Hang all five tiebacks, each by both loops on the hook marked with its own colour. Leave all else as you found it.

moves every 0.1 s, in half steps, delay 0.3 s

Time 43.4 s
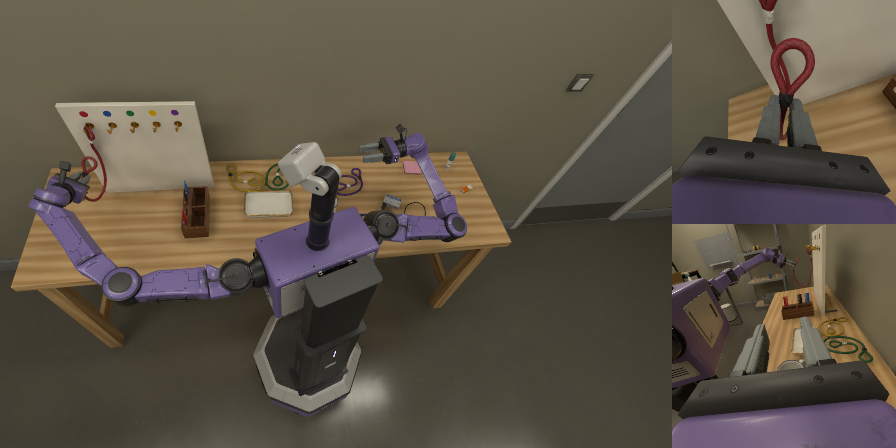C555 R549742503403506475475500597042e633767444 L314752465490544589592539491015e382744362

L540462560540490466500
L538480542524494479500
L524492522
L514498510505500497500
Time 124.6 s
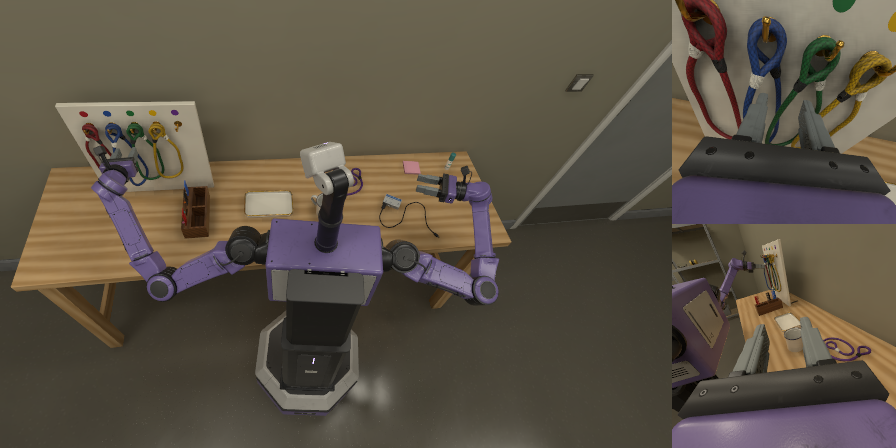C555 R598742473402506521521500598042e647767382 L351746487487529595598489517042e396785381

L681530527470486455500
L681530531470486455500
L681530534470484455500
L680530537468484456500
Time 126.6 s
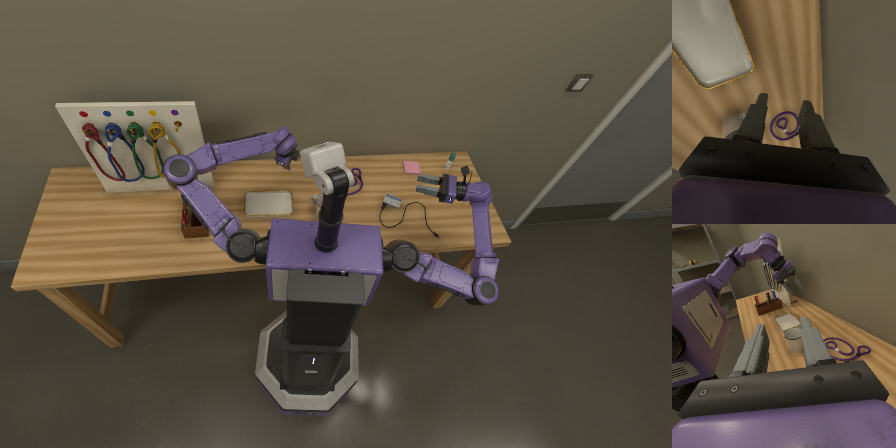C555 R598742473402506521521500598042e647767382 L486769512510591540525459588042e407721449

L664568540463468477500
L649584536465470480500
L629592532467472483500
L595586524474478486500
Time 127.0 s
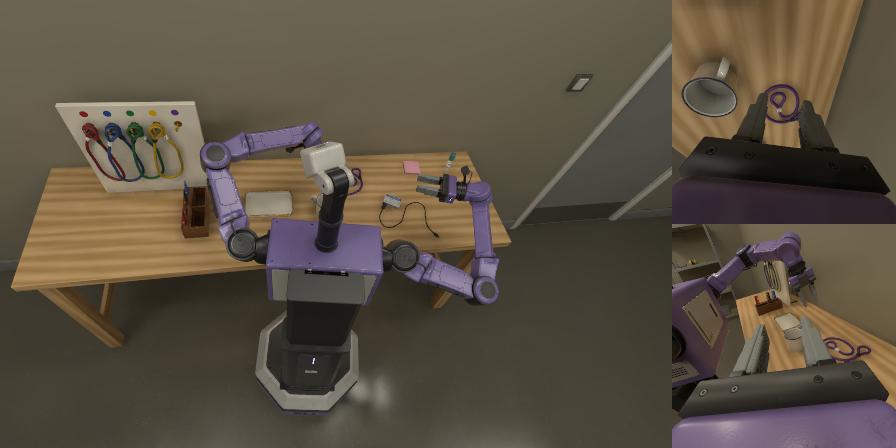C555 R598742473402506521521500598042e647767382 L517778520518596521502479598042e436725469

L560570515482484491500
L532544508
hold
L504508502501498497500
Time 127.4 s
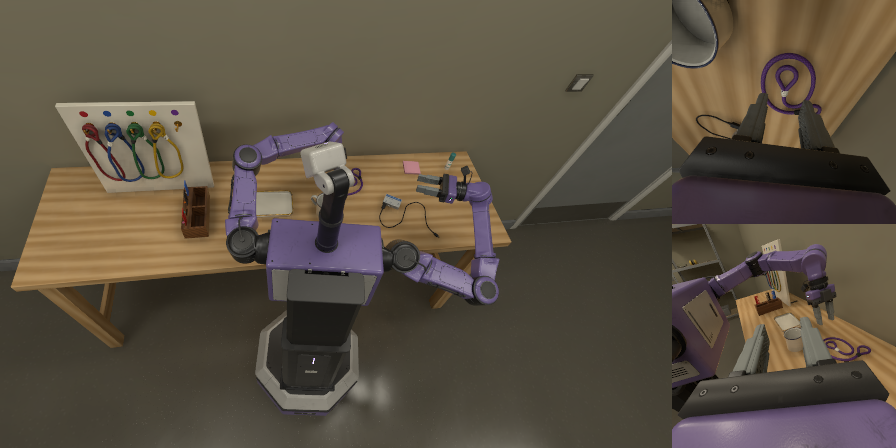C555 R599742473402506521521500598042e647767382 L535791524523597507487496599042e452734474

hold
L499500503
hold
L508504504
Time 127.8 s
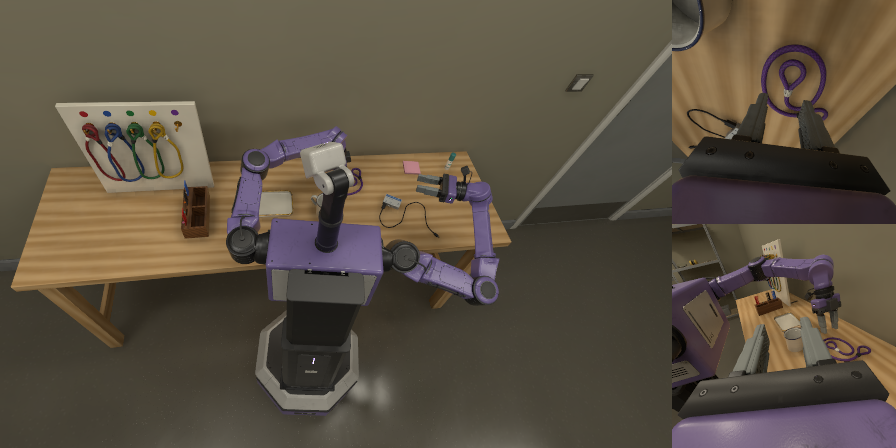C555 R598742473402506521521500598042e647767382 L539796524525597504483500599042e456738475

L521516510
L539538515500502500496
L556564523
L559582523
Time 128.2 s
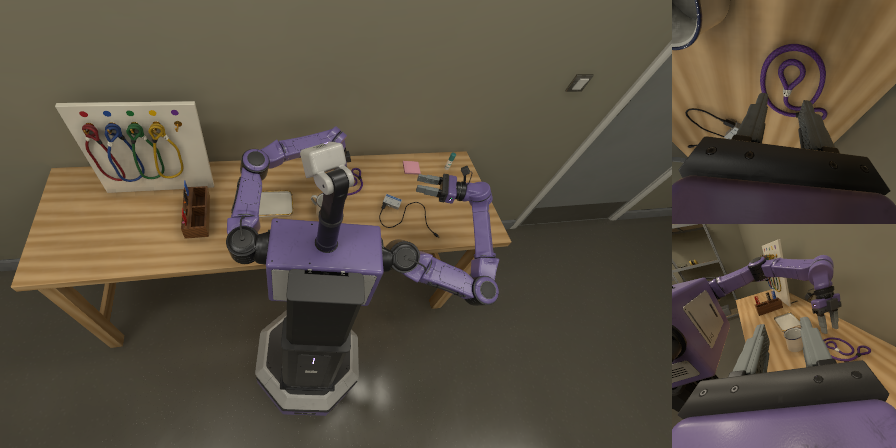C555 R598742473402506521521500598042e647767382 L539796525525597504483500599042e456738475

L552592521
L535584513
L519566507502500499500
L508542504
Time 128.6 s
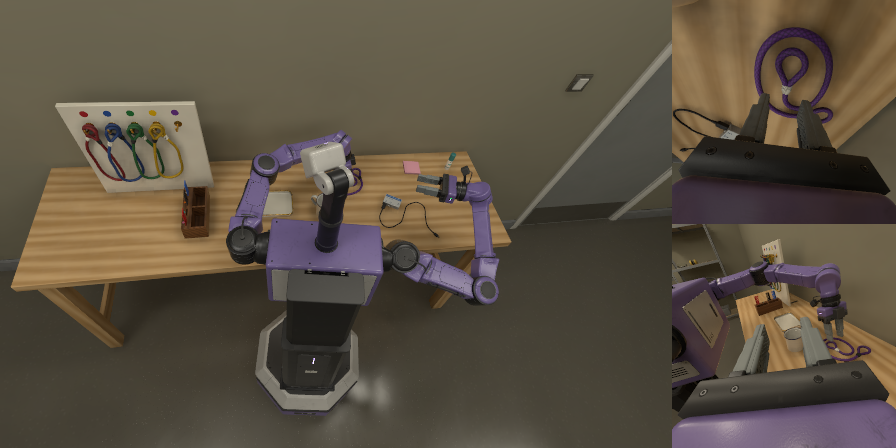C555 R598742473402506521521500598042e647767382 L546804528525597504484500599038e466743475

L501522502
L501508502502500499500
hold
hold
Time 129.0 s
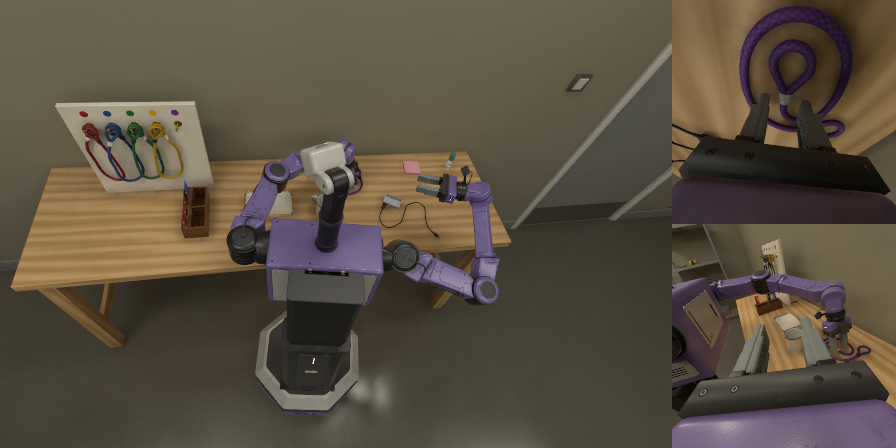C555 R598742473402506521521500598042e647767382 L550816529525597504484500599038e473751474

hold
L499500498500500500462
hold
hold
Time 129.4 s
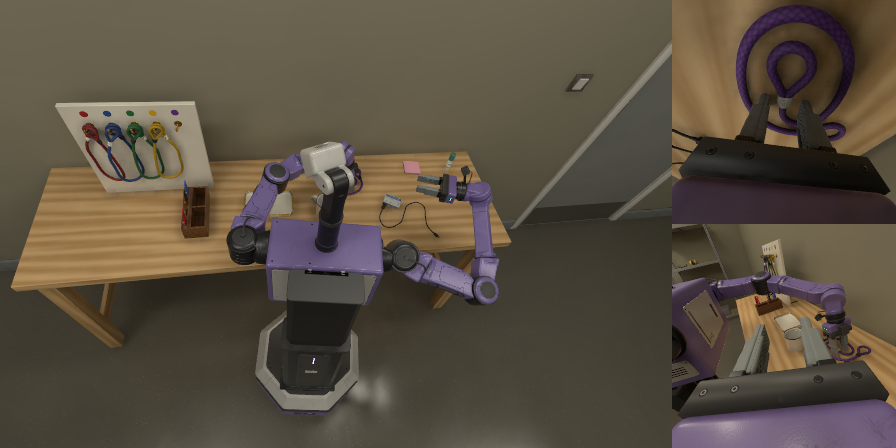C555 R598742473402506521521500598042e647767382 L551817530526597504484500599038e473751474

L500500500
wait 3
L500482500
L500458500503502501500
L499416503507504500500
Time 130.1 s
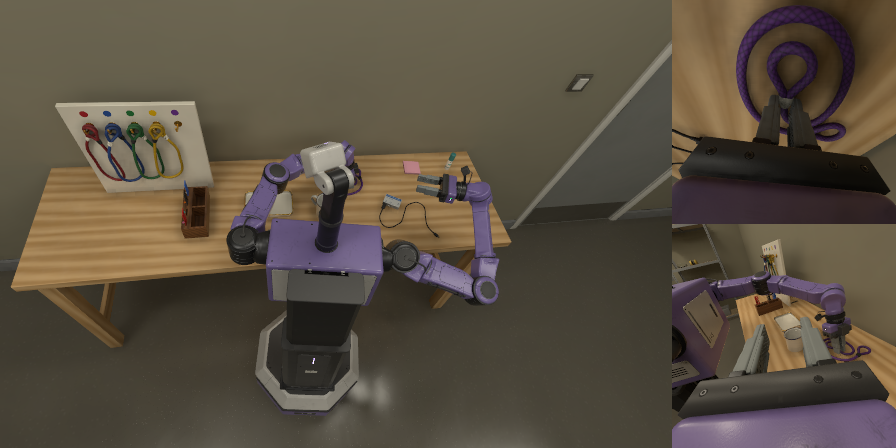C555 R598742473402506521521500598042e647767382 L551817529526597504484500599016e473751474

L499378506510504501500
L498348508514506500500
L501332509519506499500
L503324512525506498500
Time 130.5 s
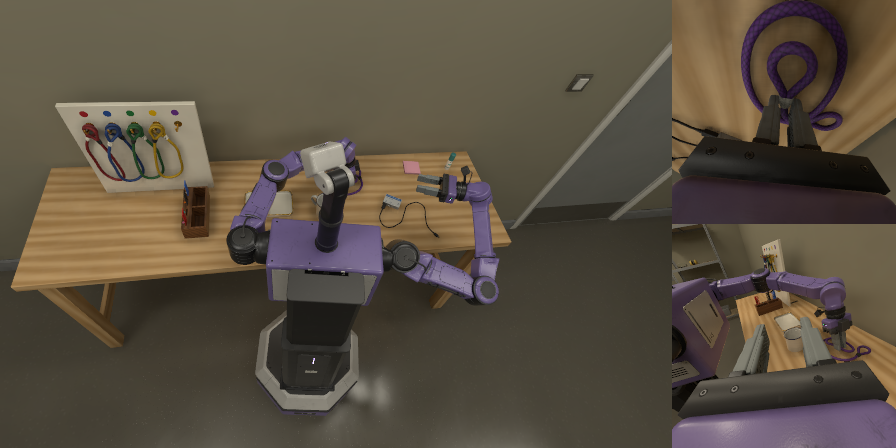C555 R598742473402506521521500598042e647767382 L551810530526596506485498599016e472748474

L503322515529506497500
L504320517532508498500
L505322518534508497500
L506320520538508496500
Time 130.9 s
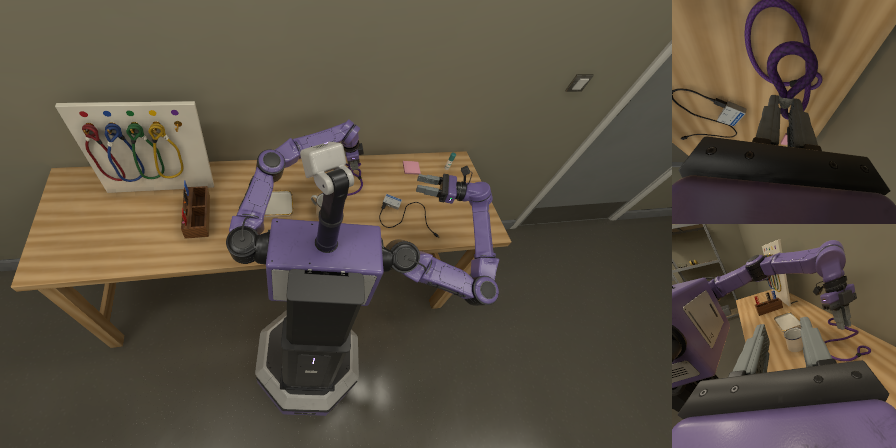C555 R598742473402506521521500598042e647767382 L551784531527595516488487598016e469735473

L507320522542506494500
L507320522544508495500
L505318523547506495500
L505318523547506495500
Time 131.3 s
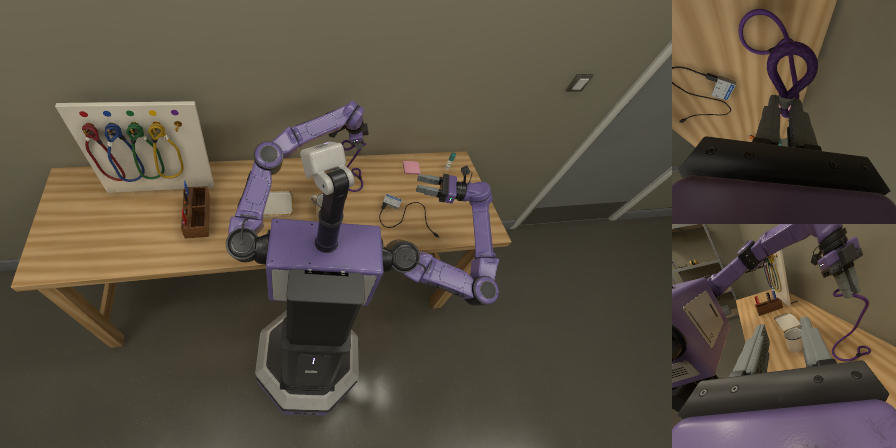C555 R598742473402506521521500598042e647767382 L552755534529590532492469595016e468722469

L504316524550506496500
L500316526551506497500
L493316526552506499500
L479320526553506503500
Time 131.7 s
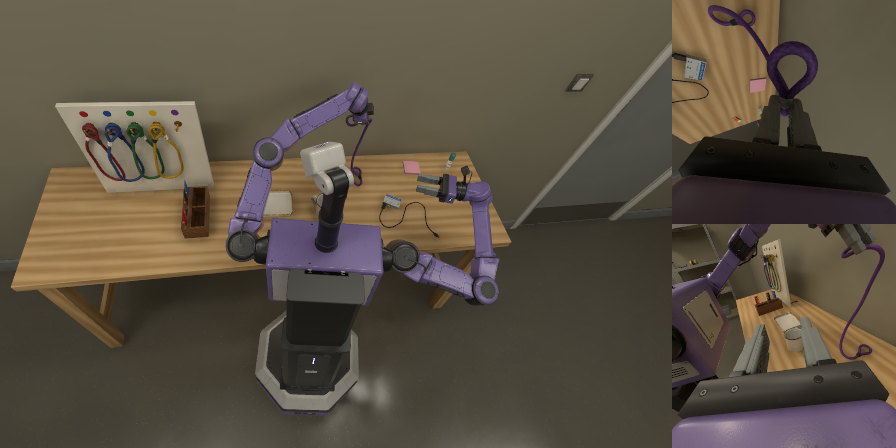C555 R598742473402506521521500598042e647767382 L553727538533579552494447584016e470712464

L461326528552506509500
L432340528550504517500
L405362527545502525500
L372402525537500533500
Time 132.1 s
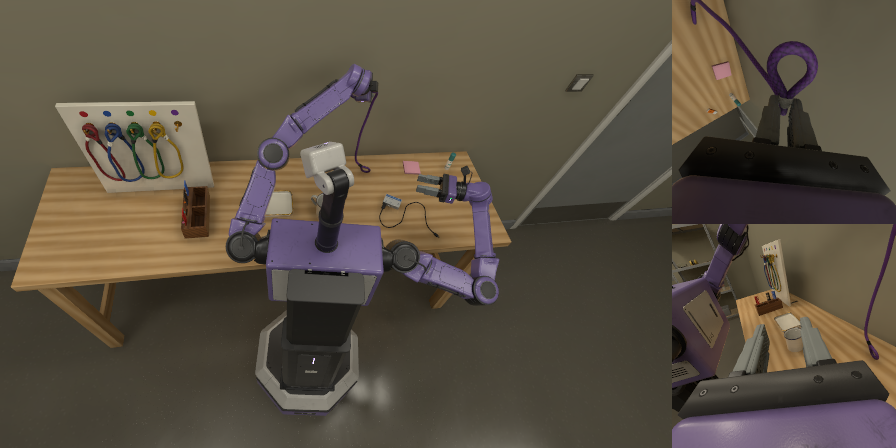C555 R598742473402506521521500598042e647767382 L550695543535560572498423564016e475704456

L350444523525498541500
L333492520511496546500
L328528516499496546500
L329560510491494544500
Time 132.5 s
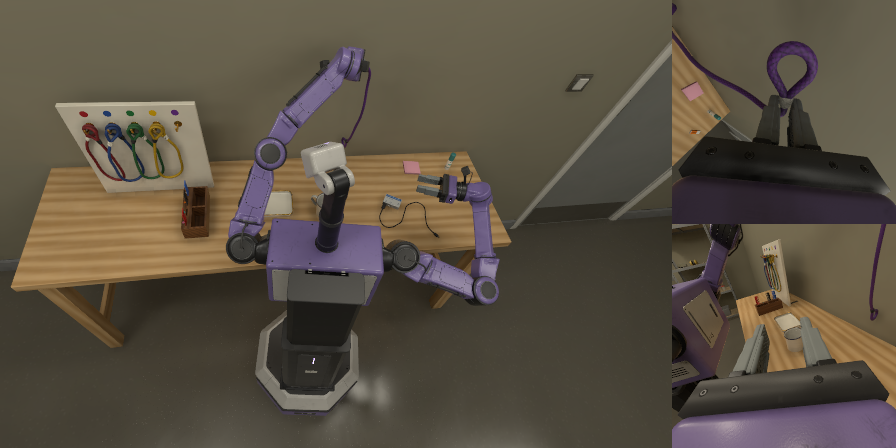C555 R599742473402506521521500598042e647767382 L534677547528547584511412546016e468698453

L333578505485494543500
L335588501481494544500
L339594499478494543500
L340596498478494543500
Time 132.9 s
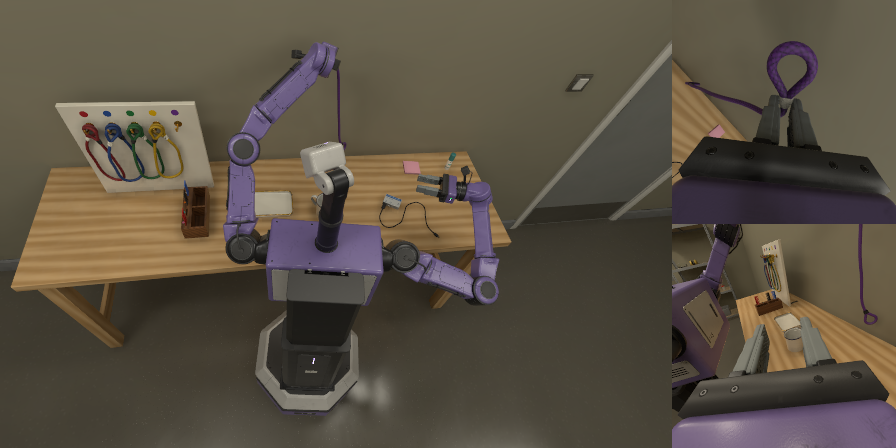C555 R598742473402506521521500598042e647767382 L510681549515552584529416546016e453697453

L342598494477494542500
L343598491477494542500e421512471
L344598488478494539500e426514468
L346602482478496539500
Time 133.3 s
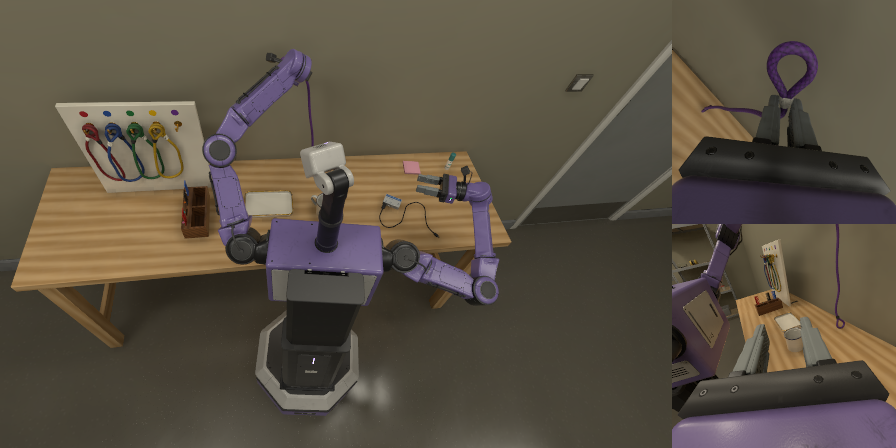C555 R598742473402506521521500598042e647767382 L485696549499562579546430555016e436698450

L351604474477496537500
L357604458476498535500
L365600441474498534500
L376588414475500531500
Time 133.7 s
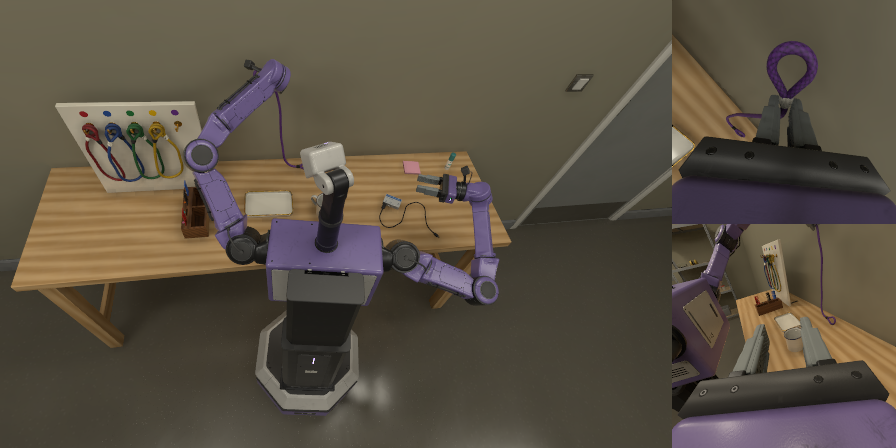C555 R598742473402506521521500598042e647767382 L457714547481569570559451564016e420701444

L388572389474500529500
L399548365474502527500e421534413
L409526352474502527500e418552415
L410508346477502523500e418576423
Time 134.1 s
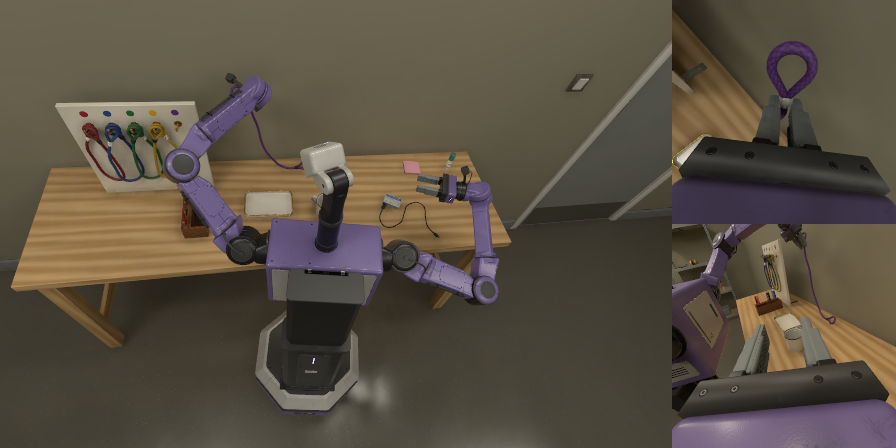C555 R598742473402506521521500598042e647767382 L439727538470572562565468569016e411705438

L408500350478502522500e422594429
L395500363481502518500e430610434
L384504380484502515500e440622442
L382510405488500511500e452624453
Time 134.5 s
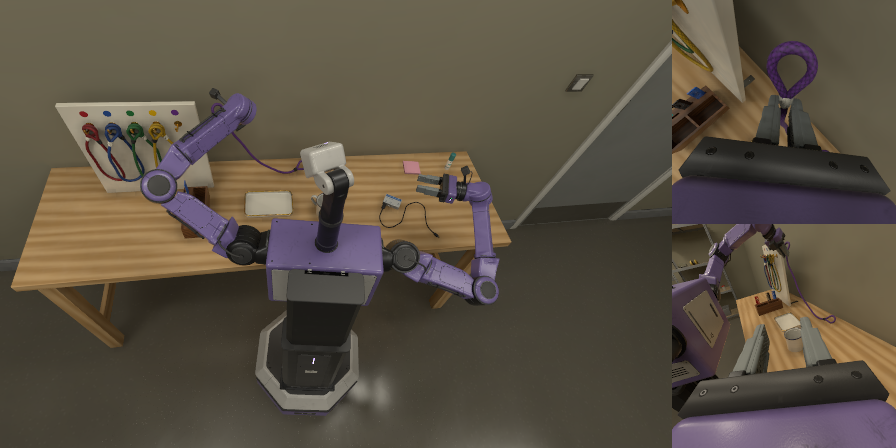C555 R598742473402506521521500598042e647767382 L424731516461575554570486570016e397712424

L388512428491500508500e467612464
L410512454
L434508472
L462504487
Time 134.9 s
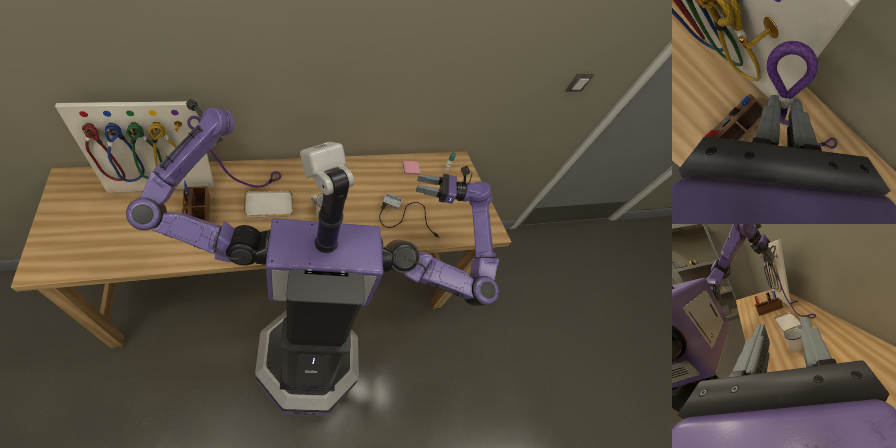C555 R598742473402506521521500598042e647767382 L406732497456575549572497569016e386731414

hold
L493498497
hold
hold
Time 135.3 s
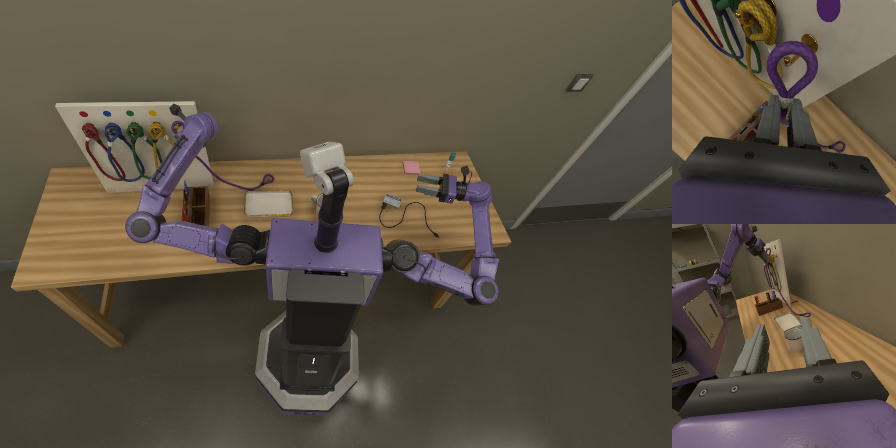C555 R598742473402506521521500598042e647767382 L396734493455576548572499569016e384743411

hold
hold
hold
hold
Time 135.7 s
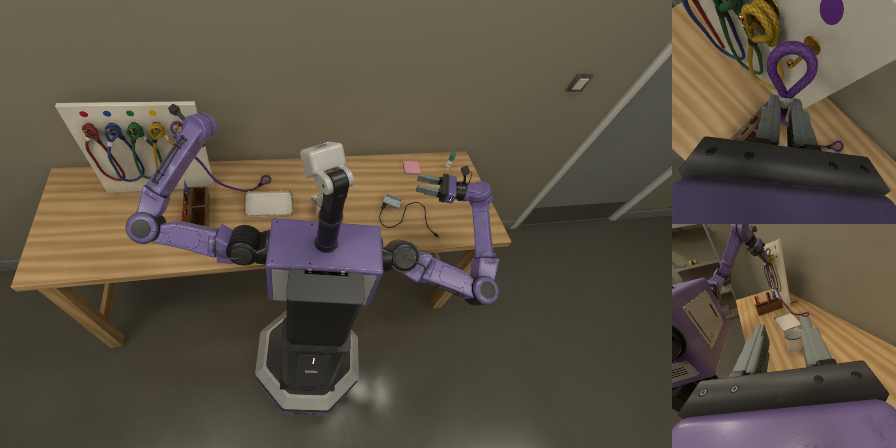C555 R598742473402506521521500598042e647767382 L395734493455575547572500569016e384743410

hold
hold
hold
hold
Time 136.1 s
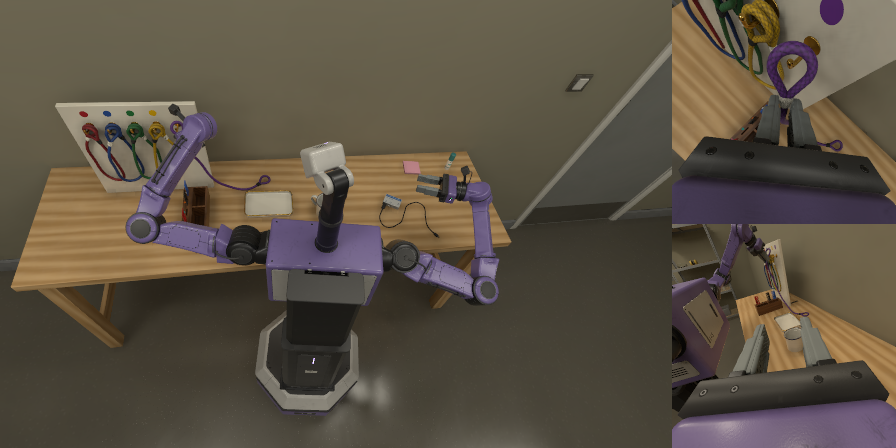C555 R598742473402506521521500598042e647767382 L395734492455575547572499569016e384743410

hold
hold
hold
hold
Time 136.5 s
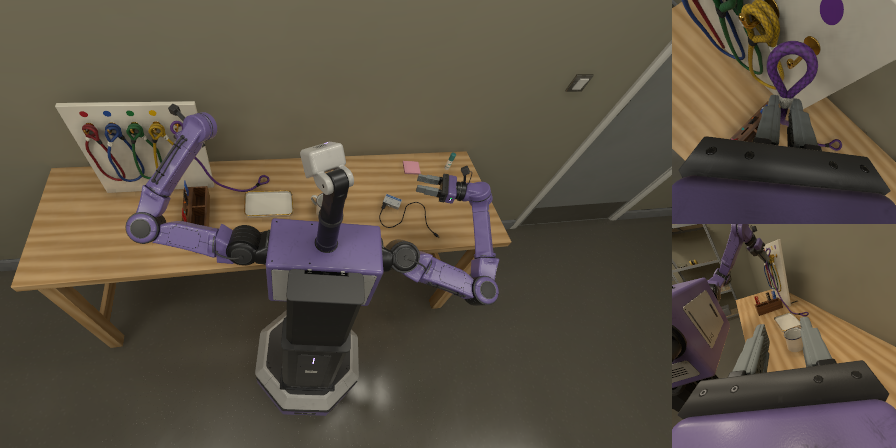C555 R598742473402506521521500598042e647767382 L395734493455575547572499569016e384743410

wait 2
L497504502
L493510507
L486518512
L482524517
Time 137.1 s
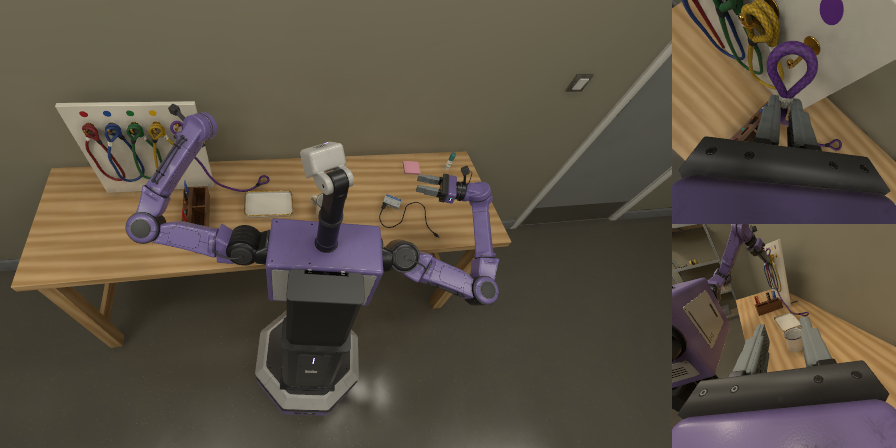C555 R598742473402506521521500598042e647767382 L395734493455575547572499569016e384743410

L484528520
L489532524
L495532525
L499530527
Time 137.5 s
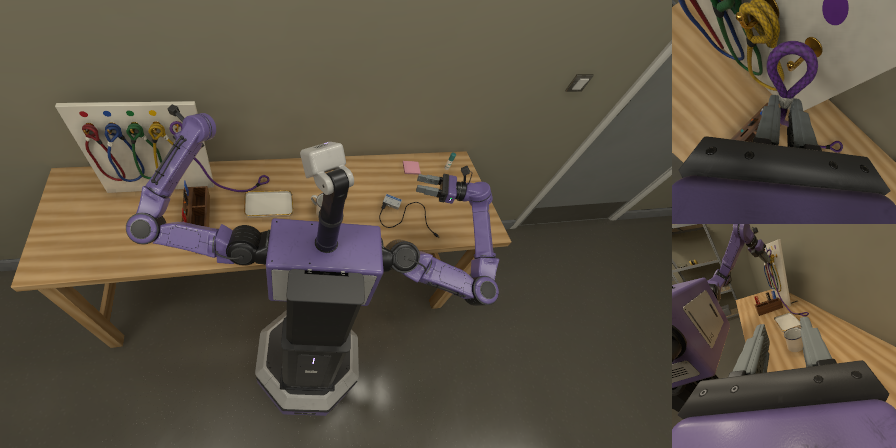C555 R598742473402506521521500598042e647767382 L394736494455576547572500569016e383744410

L499526524
L502520521
hold
L502506506
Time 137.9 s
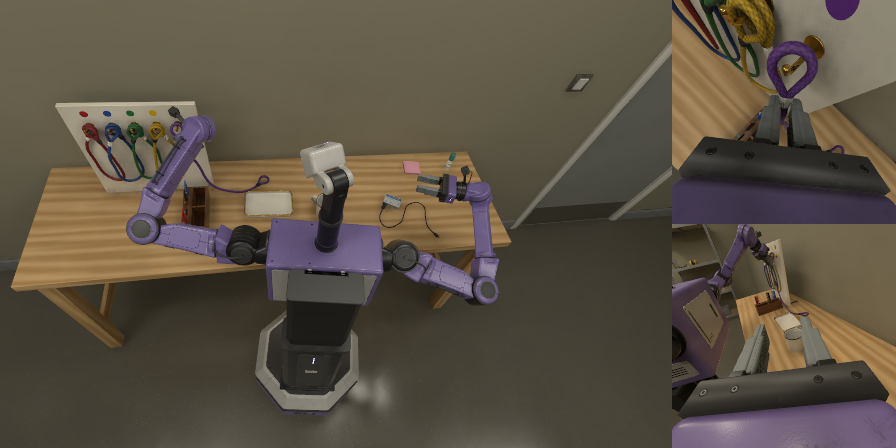C555 R598742473402506521521500598042e647767382 L393741498455576547572500570016e383745410

hold
hold
hold
L500502500497502499516
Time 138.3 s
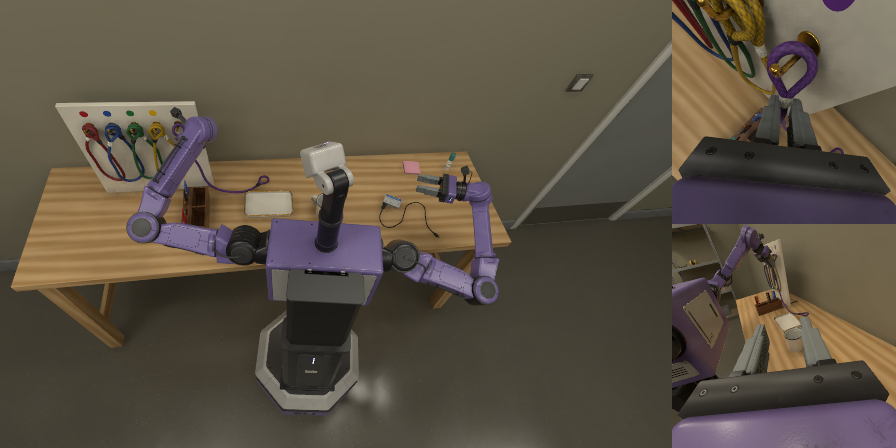C555 R598742473402506521521500598042e647767382 L393743500455575547572500570016e383745411

hold
hold
L500498500500500500500
L506494494500500500511
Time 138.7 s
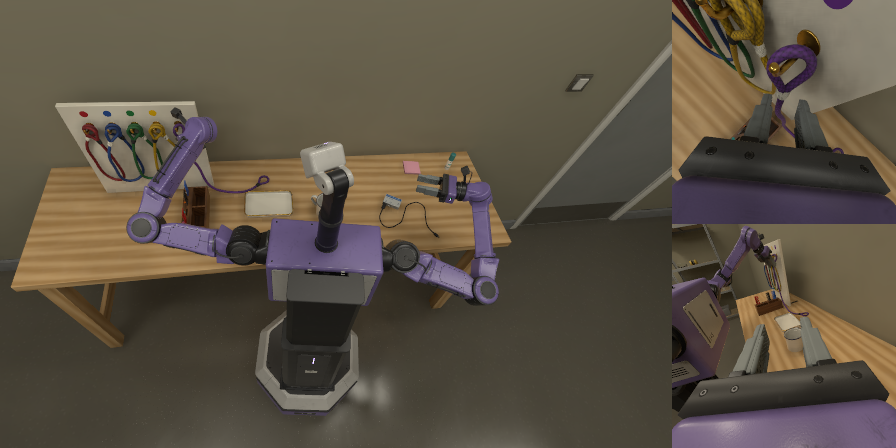C555 R598742473402506521521500598042e647767382 L393744501455576547572500569032e383745411

L518486483497502502500
L544484473486510504500
L579484467471522507500
L609498480455538508500
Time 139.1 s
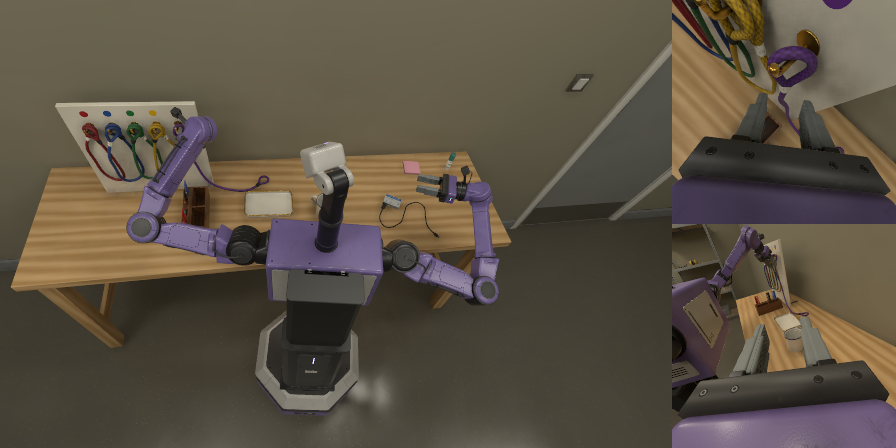C555 R598742473402506521521500598042e647767382 L393743500455576547572500569043e383745411

L631522506440552511500e529406562
L636548539430562510500e545396586
L634568565428568507500e559406607
L626582582429572501500e571426621
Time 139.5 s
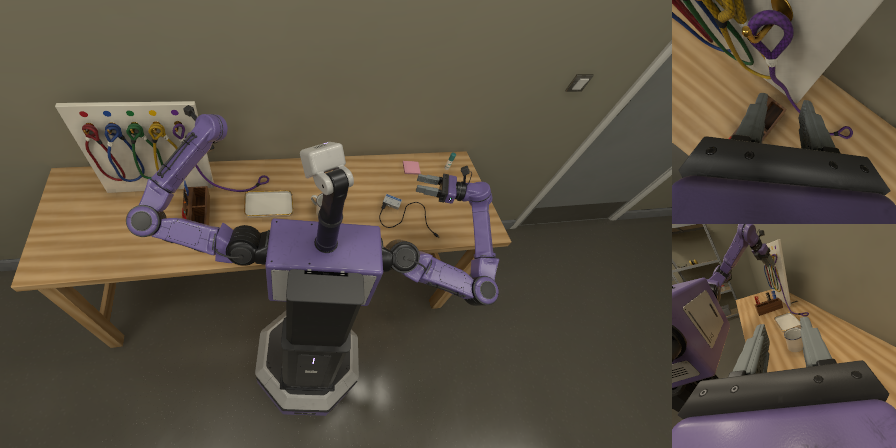C555 R598742473402506521521500598042e647767382 L405742496457581541580513558043e384739413

L620590591431574498500
L616598591435576493500
L611606592437576489500
L603616587440574485500
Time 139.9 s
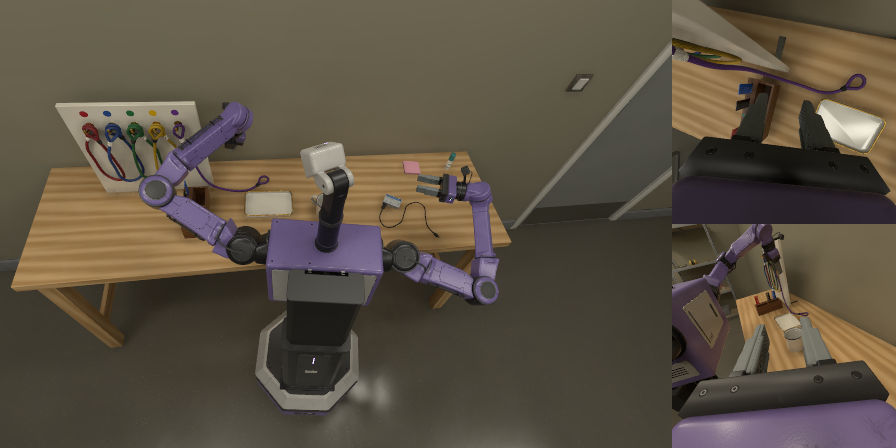C555 R598742473402506521521500598042e647767382 L428753507465592518594533512043e396721433

L596626580445572482500
L584636569451568480500
L568644556457562478500
L549636537465552480500
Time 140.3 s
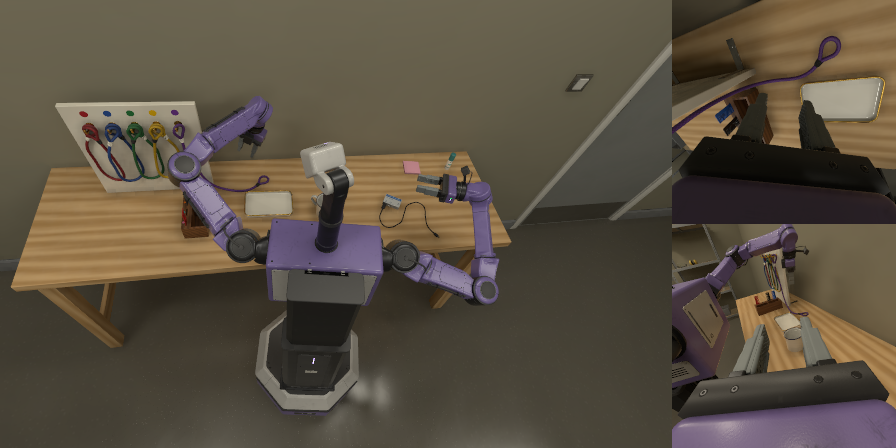C555 R598742473402506521521500598042e647767382 L444770521474596497590523464043e411721453

L529612522475538483500
L515578512485524488500
hold
hold
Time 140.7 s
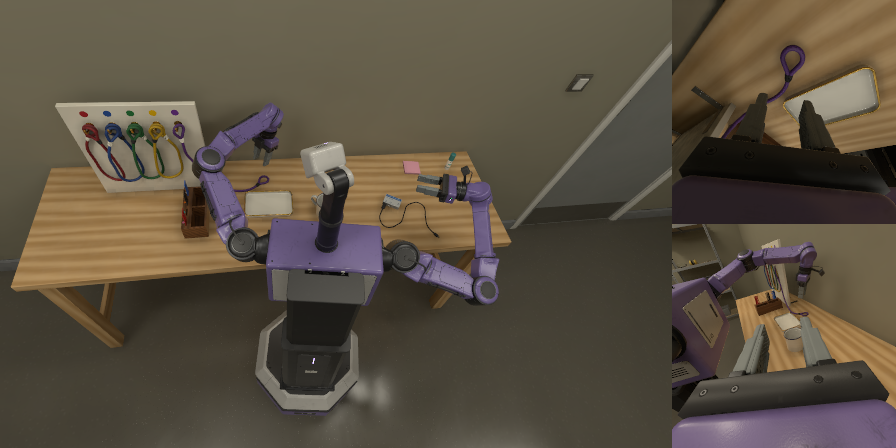C555 R598742473402506521521500598042e647767382 L454791528481596482576503435043e423730465

L500506500
hold
hold
L500500500
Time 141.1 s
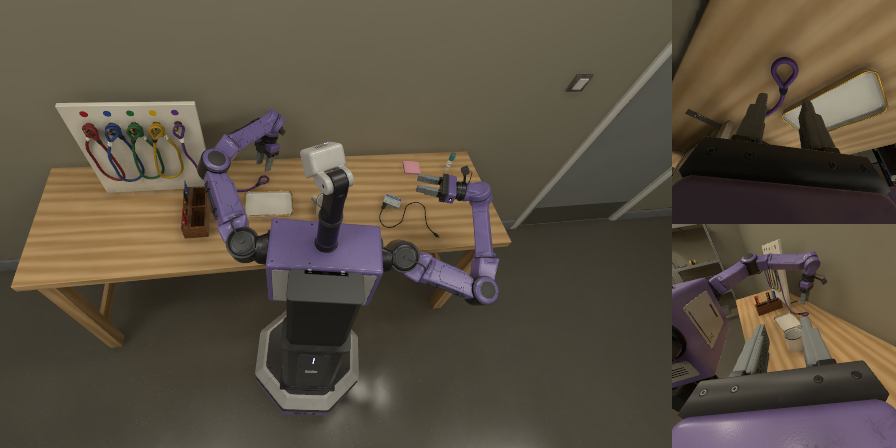C555 R598742473402506521521500598042e647767382 L454796528482596480573499431043e424732466

hold
L496506493500498500493
L486518483500494500500
L473538467500490500494
L462562453503486501500
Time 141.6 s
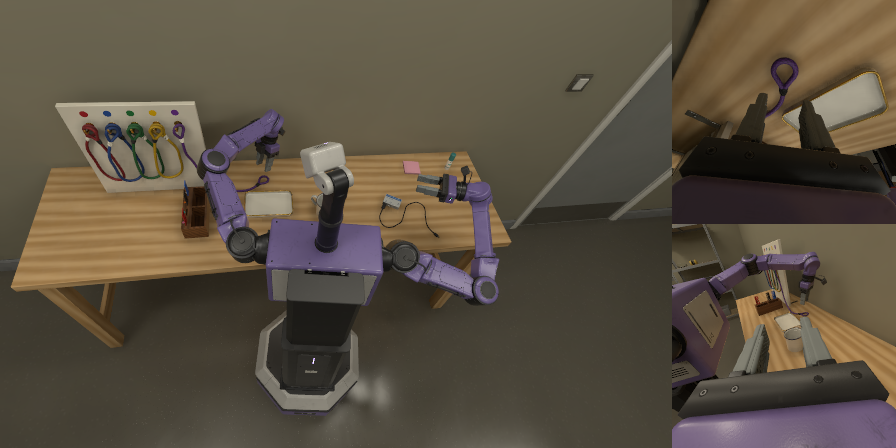C555 R598742473402506521521500598042e647767382 L454796528482596480573499431038e424733466

L459582448503484501500
L464592457502486499500
L475586469500490500500e466548484
L486566483
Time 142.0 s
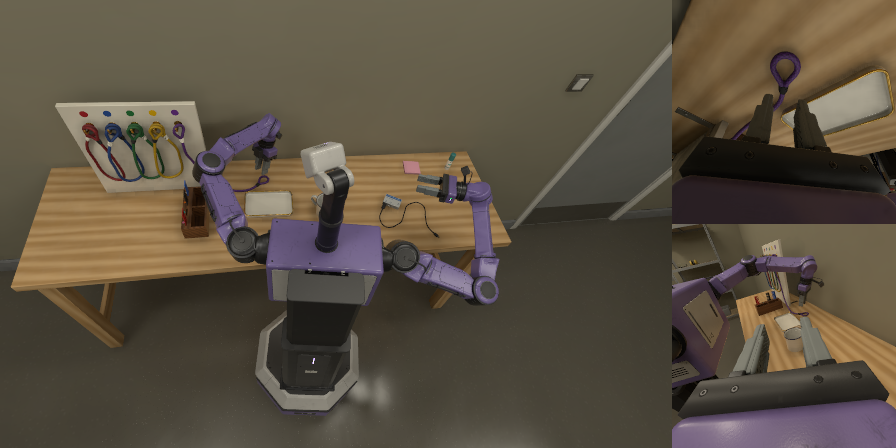C555 R598742473402506521521500598042e647767382 L451801525483597480576500435030e419735464

L494542492
hold
hold
L500502500
